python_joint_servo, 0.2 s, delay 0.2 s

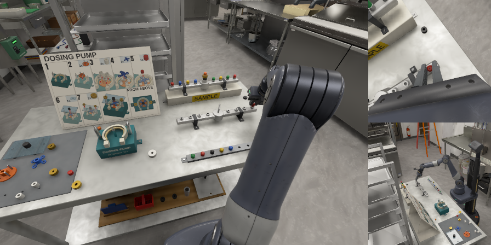R joints 38 35 70 14 48 152, 562 -341 74, 48 -14 -87, -29 -96 0, 15. Torso joints 372. Base. Camera 21 134 543, 71 -17 -69, -23 -97 0
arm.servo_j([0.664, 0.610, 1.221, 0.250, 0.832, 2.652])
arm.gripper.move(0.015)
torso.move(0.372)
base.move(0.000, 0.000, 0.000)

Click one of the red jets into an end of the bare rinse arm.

arm.servo_j([0.664, 0.625, 1.240, 0.259, 0.800, 2.640])
arm.gripper.move(0.000)
